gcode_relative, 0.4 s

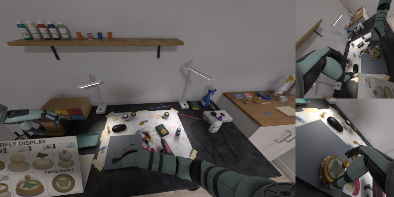R 428 -37 61, 0 1 -100, 95 -30 0, 81, tips 13 -10 103, 18 89 104, 4 90 105. L 440 241 383, 7 -16 -98, -42 89 -17, 30, tips 13 -18 105, 18 -61 105, 4 -60 105. Base. Camera 108 -24 710, 76 -24 -61, -29 -96 2

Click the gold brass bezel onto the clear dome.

T1 G91 G1 X-40.5 Y0.2 Z68.6
T2 G91 G1 X0.0 Y0.0 Z0.0 A0.0 B0.0 C0.0 S29.8
